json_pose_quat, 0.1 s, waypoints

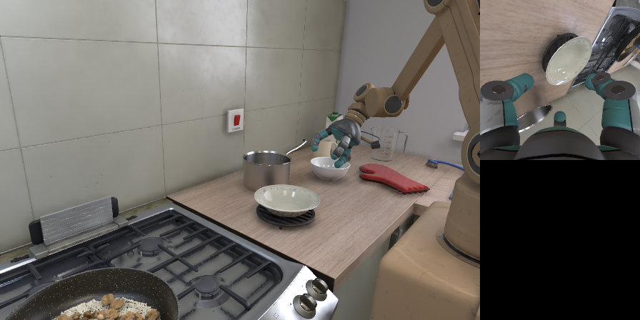R 477 -230 183, 21 60 -77, 26 73 63, 83, tips 0 -52 120, 45 26 120, -45 26 120. Camera 11 700 478, 64 -70 -30, -73 -68 2
{"arm": {"position": [0.477, -0.230, 0.183], "rotation": [0.057, 0.161, 0.928, 0.331], "gripper": 0.083, "thumb": [0.000, -0.052, 0.120], "index": [0.045, 0.026, 0.120], "middle": [-0.045, 0.026, 0.120]}}

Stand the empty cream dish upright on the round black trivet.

{"arm": {"position": [0.476, -0.232, 0.188], "rotation": [0.059, 0.161, 0.927, 0.335], "gripper": 0.098, "thumb": [0.000, -0.060, 0.120], "index": [0.050, 0.029, 0.120], "middle": [-0.051, 0.030, 0.120]}}
